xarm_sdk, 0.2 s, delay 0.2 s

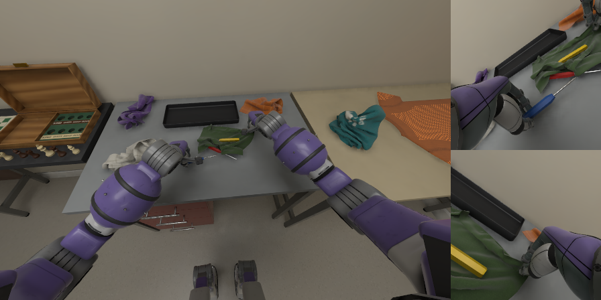R 606 -163 832, 21 0 -98, 98 0 21, 0, tips 14 39 125, 22 49 125, 4 50 125, -13 47 122. L 451 118 842, 0 0 -100, -100 -7 0, 10, tips 15 -34 124, 24 -60 125, 6 -58 126, -10 -43 56. Base. Head -5 55. Camera 142 -6 1342, 57 -5 -82, -9 -100 0
right.set_servo_cartesian([606.2, -163.3, 831.8, 167.9, -0.2, 89.9])
right.set_gripper_position(0)
right.move_thumb(14.3, 39.3, 125.4)
right.move_index(21.6, 49.2, 125.3)
right.move_middle(4.4, 50.0, 125.2)
right.move_ring(-12.9, 46.8, 122.1)
left.set_servo_cartesian([451.3, 118.4, 841.9, -179.9, 0.0, -86.1])
left.set_gripper_position(87)
left.move_thumb(14.8, -34.3, 124.2)
left.move_index(23.6, -59.9, 125.5)
left.move_middle(5.8, -58.5, 125.7)
left.move_ring(-9.9, -42.8, 55.5)
base.move(0.0, 0.0, 0.0)
head.move(-4.9, 54.9)

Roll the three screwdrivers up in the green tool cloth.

right.set_servo_cartesian([606.1, -163.4, 831.9, 167.9, -0.2, 89.9])
right.move_thumb(18.7, 71.3, 110.6)
right.move_index(18.9, 31.6, 117.0)
right.move_middle(4.9, 41.7, 121.1)
right.move_ring(-12.9, 46.7, 122.1)
left.set_servo_cartesian([413.4, 99.2, 830.9, -179.9, 1.5, -89.3])
left.set_gripper_position(0)
left.move_thumb(16.0, -48.7, 119.6)
left.move_index(22.0, -52.9, 123.3)
left.move_middle(5.5, -51.1, 122.6)
left.move_ring(-9.8, -42.8, 55.4)
